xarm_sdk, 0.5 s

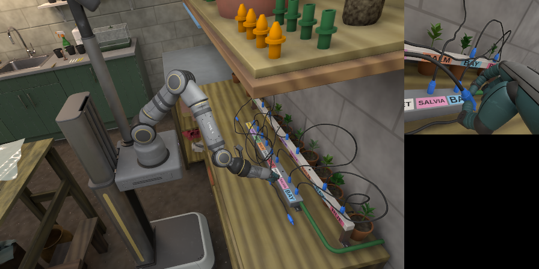R 505 -271 93, 49 14 -86, 68 -68 28, 3, tips 14 28 90, 17 49 92, 6 37 53. Base. Camera 238 -866 814, 5 80 -60, 98 -16 -13
arm.set_servo_cartesian([505.0, -270.9, 93.4, 161.9, -25.5, 52.9])
arm.set_gripper_position(30)
arm.move_thumb(14.2, 27.5, 90.0)
arm.move_index(17.0, 48.6, 92.0)
arm.move_middle(5.5, 37.4, 52.9)
base.move(0.0, 0.0, 0.0)

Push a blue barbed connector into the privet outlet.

arm.set_servo_cartesian([542.3, -214.5, 88.6, 166.1, -47.6, 38.4])
arm.set_gripper_position(0)
arm.move_thumb(15.5, 36.0, 85.6)
arm.move_index(17.4, 39.7, 86.9)
arm.move_middle(5.5, 36.9, 53.2)
base.move(-0.2, -0.1, 0.0)
